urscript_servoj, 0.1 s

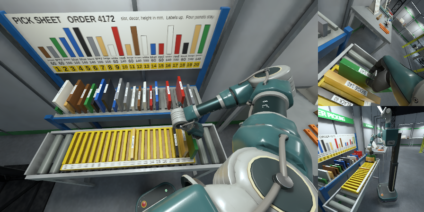R joints 82 66 -127 125 -120 94 2, 290 -333 950, -1 1 -100, -40 -92 0, 4, tips 15 33 123, 16 59 125, 6 45 63, -10 42 56, -22 42 51. Torso joints 863. Base. Head -26 52. Camera 120 -39 1577, 55 -27 -79, -44 -90 0
servoj([1.4324, 1.1500, -2.2227, 2.1734, -2.0914, 1.6382, 0.0352])
rq_move(244)
set_thumb([0.015, 0.033, 0.123])
set_index([0.016, 0.059, 0.125])
set_middle([0.006, 0.045, 0.063])
set_ring([-0.010, 0.042, 0.056])
set_little([-0.022, 0.042, 0.051])
set_torso([0.863])
set_base([0.000, 0.000, 0.0000])
set_head([-0.4547, 0.9091])

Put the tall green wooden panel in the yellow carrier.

servoj([1.3615, 1.1415, -2.1794, 2.1397, -2.1193, 1.6256, 0.0304])
rq_move(255)
set_thumb([0.020, 0.069, 0.105])
set_index([0.024, 0.024, 0.105])
set_middle([0.006, 0.044, 0.063])
set_ring([-0.010, 0.043, 0.056])
set_little([-0.021, 0.042, 0.051])
set_base([0.000, 0.000, -0.0001])
set_head([-0.4519, 0.9071])
